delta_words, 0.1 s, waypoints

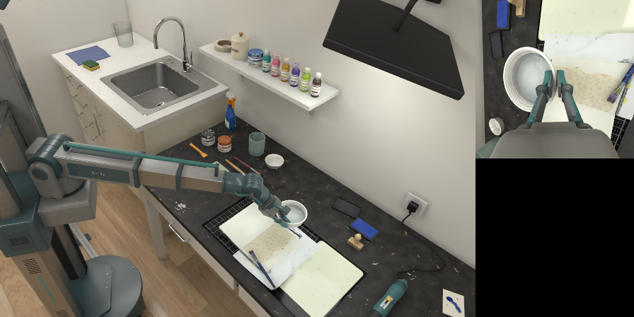R 198 1082 880, 57 82 -3, -55 35 -76, 8. Base. Camera 1222, 1 66 76, 100 -2 0

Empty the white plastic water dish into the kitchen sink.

R left 15 up 14 away 37 ccw 3 close 8 B500500500
